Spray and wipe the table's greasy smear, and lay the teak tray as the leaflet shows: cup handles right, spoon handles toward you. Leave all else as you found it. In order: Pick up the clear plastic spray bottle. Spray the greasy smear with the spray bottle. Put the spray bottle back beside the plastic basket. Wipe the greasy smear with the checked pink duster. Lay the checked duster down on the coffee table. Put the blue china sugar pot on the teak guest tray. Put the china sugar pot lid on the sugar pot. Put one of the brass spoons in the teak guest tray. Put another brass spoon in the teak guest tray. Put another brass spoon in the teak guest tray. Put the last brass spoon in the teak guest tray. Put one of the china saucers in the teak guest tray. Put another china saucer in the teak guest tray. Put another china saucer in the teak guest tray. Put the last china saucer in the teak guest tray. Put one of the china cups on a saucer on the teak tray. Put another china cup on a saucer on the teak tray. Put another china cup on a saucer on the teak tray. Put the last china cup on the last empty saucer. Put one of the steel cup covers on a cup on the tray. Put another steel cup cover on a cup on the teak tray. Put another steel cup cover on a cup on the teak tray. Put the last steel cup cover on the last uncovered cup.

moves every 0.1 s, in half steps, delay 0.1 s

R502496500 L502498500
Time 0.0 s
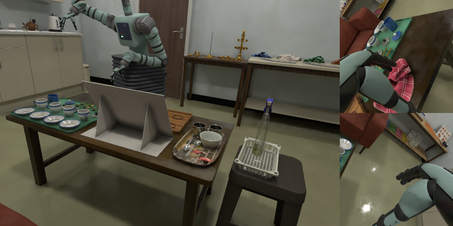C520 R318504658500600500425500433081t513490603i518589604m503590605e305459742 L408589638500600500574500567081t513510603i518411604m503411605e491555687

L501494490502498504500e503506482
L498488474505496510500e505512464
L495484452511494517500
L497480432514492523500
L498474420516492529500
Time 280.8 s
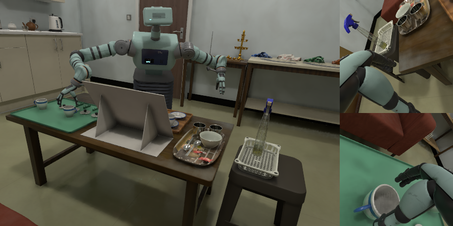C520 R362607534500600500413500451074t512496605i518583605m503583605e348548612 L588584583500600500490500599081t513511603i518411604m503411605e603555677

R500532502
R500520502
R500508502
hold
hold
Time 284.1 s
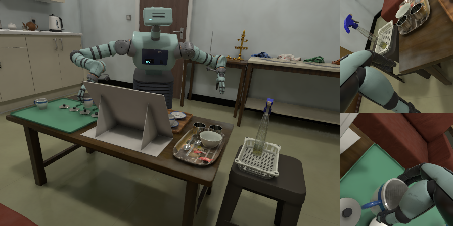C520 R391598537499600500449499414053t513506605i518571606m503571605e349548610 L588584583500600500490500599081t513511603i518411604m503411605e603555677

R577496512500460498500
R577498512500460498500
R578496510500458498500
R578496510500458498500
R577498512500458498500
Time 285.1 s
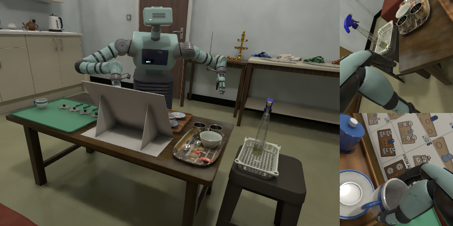C520 R434598542500600500525500403053t513506605i518571606m503571605e360561598 L588584583500600500490500599081t513511603i518411604m503411605e603555677

R575498511500460498500
R577498512500460498500
R577496512500458498500
R577494512500458500500
R578496510500458500500
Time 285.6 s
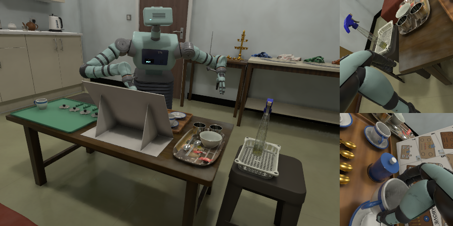C520 R456598545500600500560500420053t513506605i518571606m503571605e371566589 L588584583500600500490500599081t513511603i518411604m503411605e603555677

R576496509502460498500
R575496511502460498500
R575496511500458498500
R577496512498458498500
R577496512500460498500
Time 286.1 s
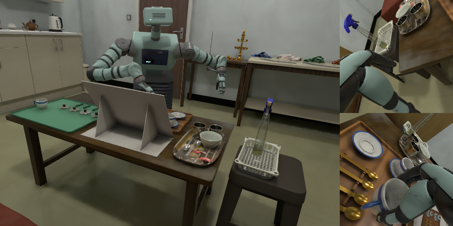C520 R477598547500600500586500450053t513506605i518571606m503571605e386568579 L588584583500600500490500599081t513511603i518411604m503411605e603555677

R575496511500460500500
R575496511500460500500
R575496511500460498500
R575494511500458498500
R575494511500458498500
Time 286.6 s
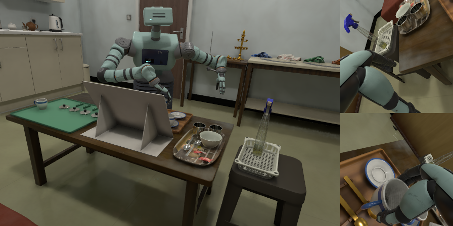C520 R499598550499600500599501487053t513506605i518571606m503571605e405567571 L588584583500600500490500599081t513511603i518411604m503411605e603555677

R573496511498460498500e583496492
R569496511498462498500e584494498
R562498508500468500500e578490502
R550502508500474500500
R534510506498482498500
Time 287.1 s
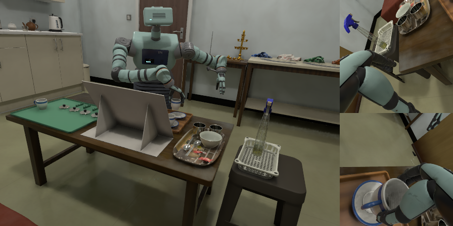C520 R518599552499600501598500522053t513506605i518571606m503571605e427565569 L588584583500600500490500599081t513511603i518411604m503411605e603555677

R516518505498490498500
R504516502
R500506502
hold
hold
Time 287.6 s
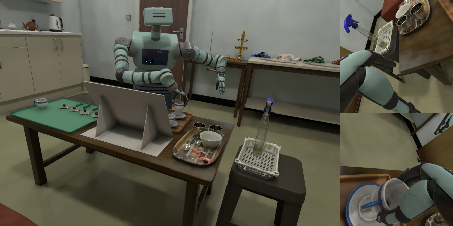C520 R522603553500600500596500529053t513506605i518571606m503571605e433565570 L588584583500600500490500599081t513511603i518411604m503411605e603555677

hold
R498512500500496500500
R496526500500494502500
R498530502
R498528502
R498522502500500500500
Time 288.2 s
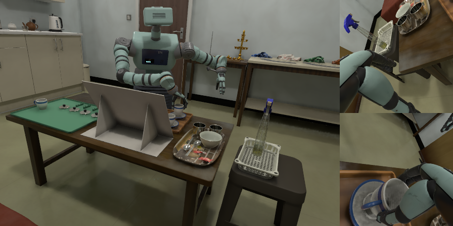C520 R522608552499600500595501531053t513506605i518571606m503571605e434567572 L588584583500600500490500599081t513511603i518411604m503411605e603555677

R498514502
hold
R498498502
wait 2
Rt500504500i500498500m501498500
Rt501500500i500499500m500499500
Rt500499500i500501500m500501500
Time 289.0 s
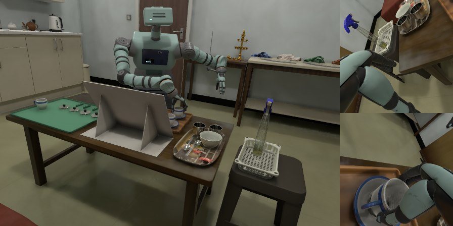C520 R522612552499600500595501531053t513506605i518571606m503571605e435569573 L588584583500600500490500599081t513511603i518411604m503411605e603555677

Rt500499500i500502500m500502500
Rt500498500i500503500m500503500
Rt500497500i500503500m500503500
Rt500493500i500507500m500508500
Rt500495500
Ri500505500
Rt500499500
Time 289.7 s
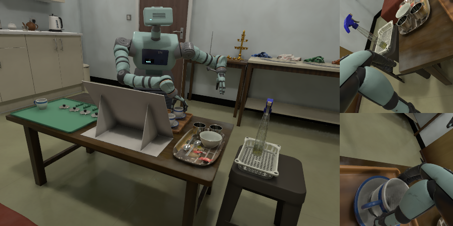C520 R522612552499600500595501531068t513499605i518579606m503580605e435569573 L588584583500600500490500599081t513511603i518411604m503411605e603555677

R498486502
R498468502
R494448502
R486434501
R470440502
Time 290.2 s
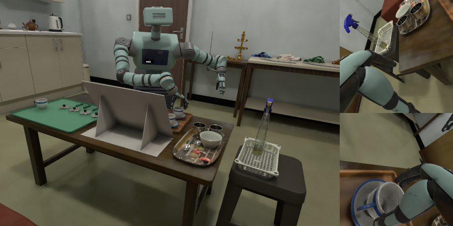C520 R521606552499600500595501531071t513498605i518581606m503581605e433566571 L588584583500600500490500599081t513511603i518411604m503411605e603555677

R448458502
R424478503
R406490503502502500500
R396496503
R392498502502504502500
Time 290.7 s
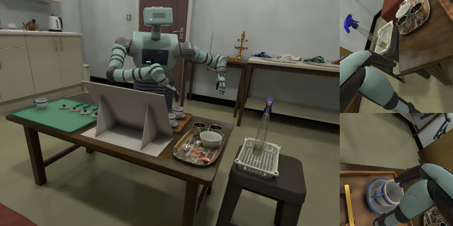C520 R505597553500600500595501530071t513498605i518581606m503581605e417565569 L588584583500600500490500599081t513511603i518411604m503411605e603555677

R392500502502506502500
R392500502502508500500
R391500504502508500500
R392498502502508502500
R392498502502510502500
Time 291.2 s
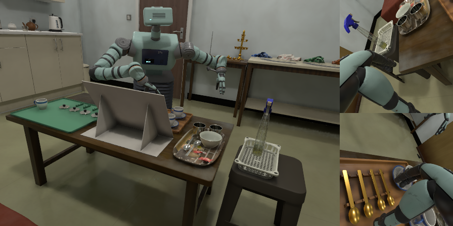C520 R476597554500600500597500524071t513498605i518581606m503581605e389565575 L588584583500600500490500599081t513511603i518411604m503411605e603555677

R390500502500512500500e414488552
R390500502500514500500
R392500502502514500500
R392498502502516502500
R392500502502518502500
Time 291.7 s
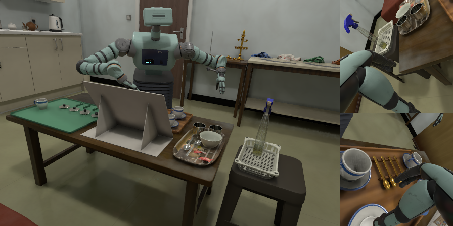C520 R447597554500600500599500513071t513498605i518581606m503581605e365559590 L588584583500600500490500599081t513511603i518411604m503411605e603555677

R392500502500518500500
R392498502500518500500
R392498502500520502500e457456565
R392500502500522502500e465458564
R391500504500524502500e472458560
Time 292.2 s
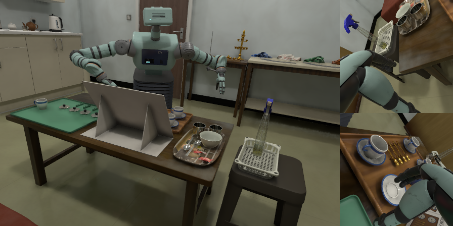C520 R417597555500600500600500495071t513498605i518581606m503581605e348546610 L588584583500600500490500599081t513511603i518411604m503411605e603555677

R391498504500524502500
R394498502502526500500
R394498502502528500500
R391500504500528502500
R391500504500528502500
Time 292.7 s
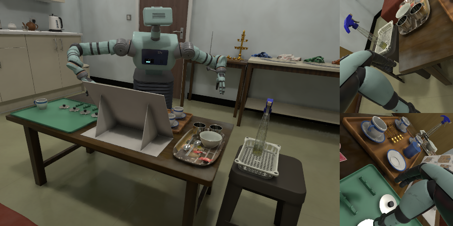C520 R388597555501600501596500472071t513498605i518581606m503581605e342538627 L588584583500600500490500599081t513511603i518411604m503411605e603555677

R391498504500530502500
R391498504500532502500
R392500502500534502500
R392500502500536502500
R393500504500536502500
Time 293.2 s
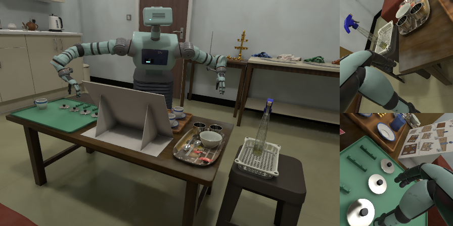C520 R358597556501600500584500446071t513498605i518581606m503581605e341540638 L588584583500600500490500599081t513511603i518411604m503411605e603555677

R393500504500536500500
R395498505500538500500
R399498505500538502500
R404498503502538502500e501496488
R410500504502536502500e501498482
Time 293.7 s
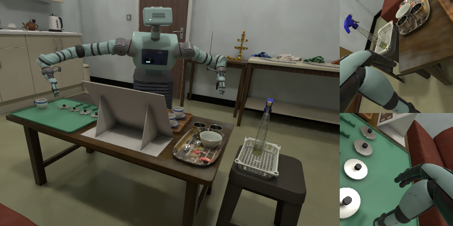C520 R330597557501600500561499421071t513498605i518581606m503581605e341541640 L588584583500600500490500599081t513511603i518411604m503411605e603555677

R421502504500532502500e501502482
R438506504500526502500
R458514503500518502500
R480522503500510502500
R492520503
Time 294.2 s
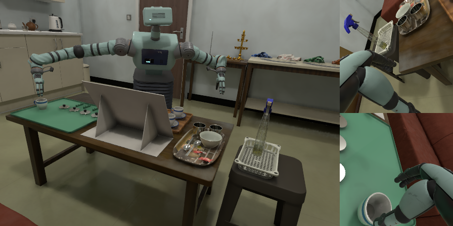C520 R311599557501600500538500408071t513498605i518581606m503581605e342542635 L588584583500600500490500599081t513511603i518411604m503411605e603555677

R498508502
hold
hold
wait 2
R502496502
R504496502
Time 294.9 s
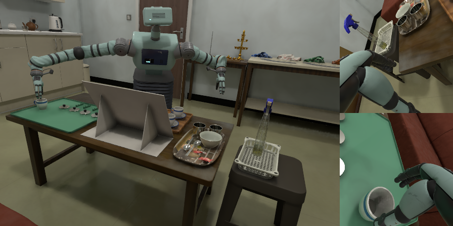C520 R310602557500600500537500407071t513498605i518581606m503581605e342544635 L588584583500600500490500599081t513511603i518411604m503411605e603555677

hold
hold
R502514504t500498500i500502500m500502500
R502532504
R502540502
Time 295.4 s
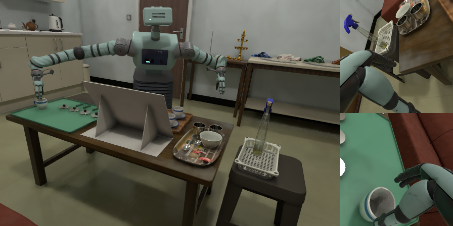C520 R310603558500600500537500407072t513497605i518582606m503582605e342545635 L588584583500600500490500599081t513511603i518411604m503411605e603555677

R502540502
R502532502
R502520500
hold
R500498502
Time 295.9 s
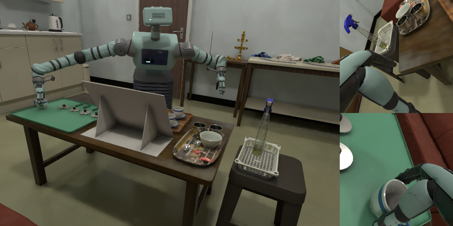C520 R311613558500600500537500407075t513496605i518583606m503583605e344551632 L588584583500600500490500599081t513511603i518411604m503411605e603555677

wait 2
Rt500502500i500498500m500497500
Rt500504500i500496500m500495500
Rt500504500m500495500
Rt500504500i500497500m500495500
Rt500504500i500497500m500495500
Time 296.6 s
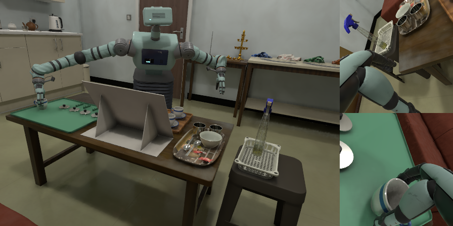C520 R310614558500600500537500407067t513500605i518579606m503578605e344552632 L588584583500600500490500599081t513511603i518411604m503411605e603555677

Rt500504500i500497500m500495500
Rt500504500i500497500m500495500
Rt500504500i500497500m500495500
Rt500504500i500497500m500495500
Rt500499500i500497500m501500500
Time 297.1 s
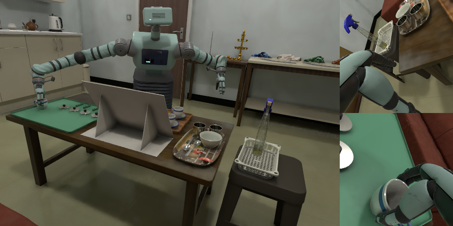C520 R310614558500600500537500407056t513505605i518575606m503572605e344552632 L588584583500600500490500599081t513511603i518411604m503411605e603555677

Ri500497500m500501500
Ri500496500
hold
Ri500496500
Rt500502500i500500499m500499500
Rt500507500i500498500m500498500
R502492502t500509500i500497500m500497500
R502474502t500507500i500496500
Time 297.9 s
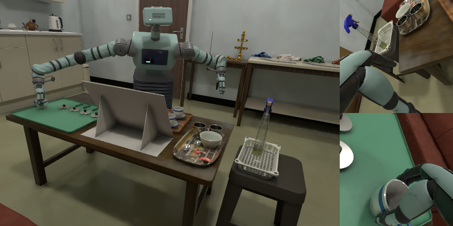C520 R310614558500600500537500407054t513504605i518570605m503572605e344552632 L588584583500600500490500599081t513511603i518411604m503411605e603555677

R502456500t500507500i500494500m500495500
R511450491500502500500i500493500
R524452480t500508500
R543468461500502500500m500496499e495476488
R558484442500504500500e500482476
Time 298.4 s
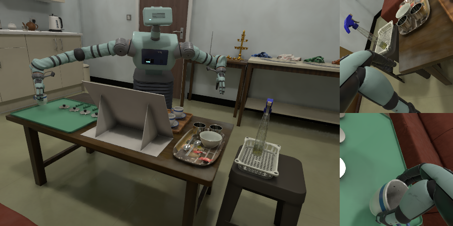C520 R313604555500600500536500407052t513505605i518569606m503570606e343546634 L588584583500600500490500599081t513511603i518411604m503411605e603555677

R569494433500506500500e502488466
R578494425498506500500e505490458
R581494426498506500500
R583494430498506500500
R591494436498506500500
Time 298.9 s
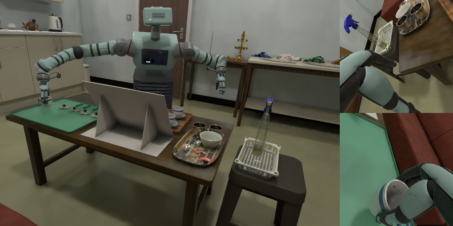C520 R332603536500600500531501405052t513505605i518569606m503570605e343541625 L588584583500600500490500599081t513511603i518411604m503411605e603555677

R598494447498508498500
R603494461498508498500
R606494475500506500500
R611494492500506500500
R612494506498506500500
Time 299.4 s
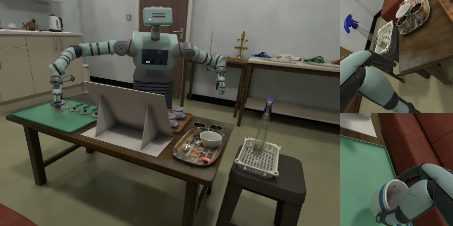C520 R358603523500600501525501403052t513505605i518569606m503570605e345538615 L588584583500600500490500599081t513511603i518411604m503411605e603555677

R609494520498506498500
R606494530500506498500
R606496534500506498500
R606496534500506498500
R606496536500506500500
